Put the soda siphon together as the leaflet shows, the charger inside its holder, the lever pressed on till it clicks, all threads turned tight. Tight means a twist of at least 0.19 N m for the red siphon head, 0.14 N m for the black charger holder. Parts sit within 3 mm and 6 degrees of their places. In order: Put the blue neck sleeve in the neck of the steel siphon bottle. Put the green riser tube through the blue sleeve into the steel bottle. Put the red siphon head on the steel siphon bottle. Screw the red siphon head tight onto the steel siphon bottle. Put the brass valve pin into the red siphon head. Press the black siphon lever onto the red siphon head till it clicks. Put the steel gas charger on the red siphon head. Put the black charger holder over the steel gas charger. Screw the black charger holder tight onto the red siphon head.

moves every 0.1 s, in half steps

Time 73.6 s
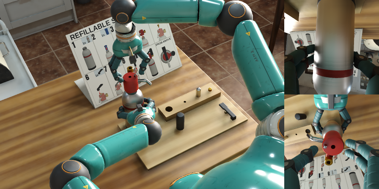C545 R478700476500600501405500469054t500464646i512535646m488535647e551646464 L478739475476544587403500474064t500545645i512464646m488464647e446688370

R500494500498446498500
R500502500500420500500
R500500500500402500500
R498500500498394500500
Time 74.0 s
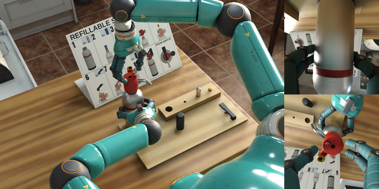C545 R478699476500600500435500424054t500464646i512535646m488535647e551648465 L478739475476544587403500474064t500545645i512464646m488464647e446688370

R498500502498394500500e498506502
R498500502500392500500
R500498500500392500500
R500500498500394500500
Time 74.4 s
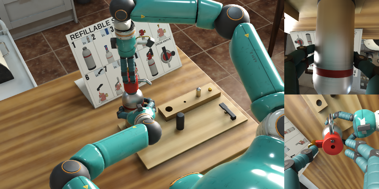C545 R478699477500600500509500400054t500464646i512535646m488535647e551650465 L478739475476544587403500474064t500545645i512464646m488464647e446688370

R498500500500394500500
R498500500498392500500
R498500498498392500500
R500500498500392500500e498504500
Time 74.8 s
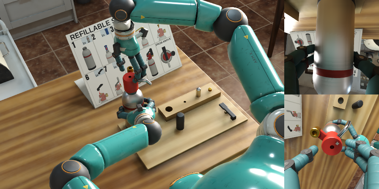C545 R477699477500600500578500437054t500464646i512535646m488535647e550653466 L478739475476544587403500474064t500545645i512464646m488464647e446688370

R500500498500394500500
R500500498500394500500
R500504500500396500500
R500500500498412500500
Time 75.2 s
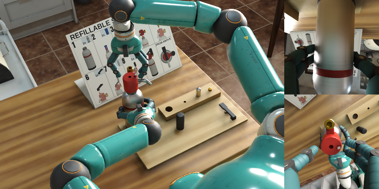C545 R477700476500600500599500510054t500464646i512535646m488535647e550654467 L478739475476544587403500474064t500545645i512464646m488464647e447688370

R500498500498434500500
R500498500500462500500
R500500500
hold
